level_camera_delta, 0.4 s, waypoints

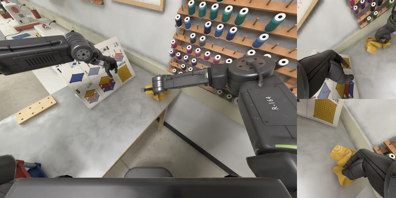R 41 510 440, 0 100 0, 2 0 100, 0, tips 12 34 103, 14 45 104, 6 38 53, -8 36 47, -18 35 43. L -182 347 435, 0 100 0, -42 0 -91, 14, tips 13 -21 105, 13 -58 106, 5 -36 62, -8 -34 56, -18 -33 50. Base. Head 0 52. Camera 563, 0 79 61, 100 0 0

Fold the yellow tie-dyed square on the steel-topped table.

R522488478500480500500t502506498i501494498m500500500r500499500l500499501 L525516510501502500501t500500500i500500500m500500500r500500500l500500500 E500500
